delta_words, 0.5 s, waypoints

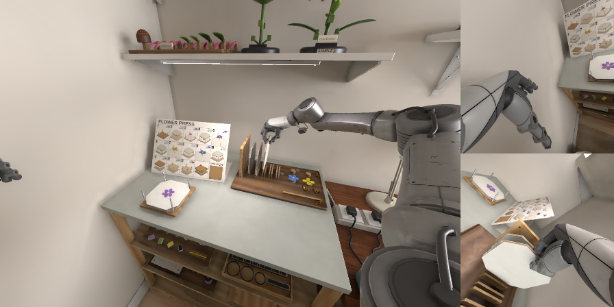R 189 354 726, -10 95 31, -93 -20 31, 2, tips 17 41 134, 26 58 135, 7 59 135, -11 46 61. L -513 253 264, 0 100 0, 45 0 -89, 104, tips 9 10 133, 25 -112 135, 6 -113 135, -11 -113 131. Base. Head -27 30. Camera 558, 0 51 86, 100 0 0

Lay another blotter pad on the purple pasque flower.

R right 14 up 27 near 5 tipnear 1 tipright 3 close 2t502515494i498495498m500494497r500500500 L near 1 tipaway 0 B500500500
